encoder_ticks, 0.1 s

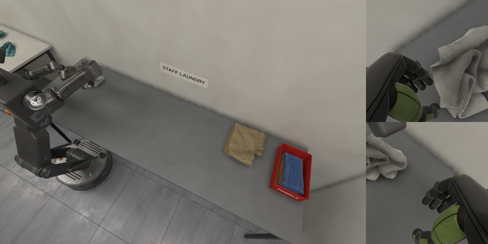R joints 105 23 -121 126 49 -74 117, 412 -55 156, 0 2 -100, 100 -3 0, 42, tips 15 18 124, 21 75 125, 4 76 125, -13 76 122, -28 78 109. L joints 34 31 -47 114 12 -92 59, 491 155 95, 4 1 -100, -98 -19 -4, 31, tips 15 -24 124, 21 -70 125, 4 -70 125, -13 -70 122, -27 -73 109. Torso joints 464. Base. Camera -200 -1111 1215, 52 18 -83, 43 -90 7
3247,2309,672,3486,2607,1206,3382,42,15,18,124,21,75,125,4,76,125,-13,76,122,-28,78,109,2432,2403,1517,3340,2188,1003,2725,31,15,-24,124,21,-70,125,4,-70,125,-13,-70,122,-27,-73,109,464,0,0,2048

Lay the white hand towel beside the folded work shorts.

3244,2308,674,3488,2612,1190,3400,42,15,18,124,21,75,125,4,76,125,-13,76,122,-28,78,109,2414,2389,1507,3322,2145,1008,2757,31,15,-24,124,21,-70,125,4,-70,125,-13,-70,122,-27,-73,109,464,0,0,2048
